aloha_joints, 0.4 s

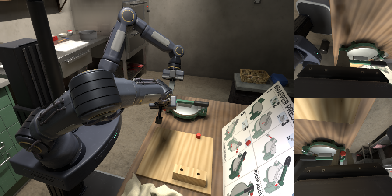R joints -5 52 44 101 -30 30 138, 386 178 77, -5 66 -75, -98 -16 -7, 17. L joints 60 20 31 99 4 70 61, 380 343 77, 3 -58 -82, 100 6 0, 0. Torso joints 454. Base. Camera 544 -548 562, -28 82 -50, 95 31 -1
[1.048, 0.346, 0.542, 1.730, 0.073, 1.218, 1.072, 0.00, -0.094, 0.912, 0.766, 1.757, -0.517, 0.515, 2.406, 0.15, 0.454, 0.000, 0.000, 0.000]

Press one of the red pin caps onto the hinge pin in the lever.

[1.048, 0.346, 0.542, 1.730, 0.073, 1.218, 1.072, 0.00, -0.001, 1.043, 0.835, 1.783, -0.463, 0.295, 2.372, 0.00, 0.454, 0.000, 0.000, 0.000]
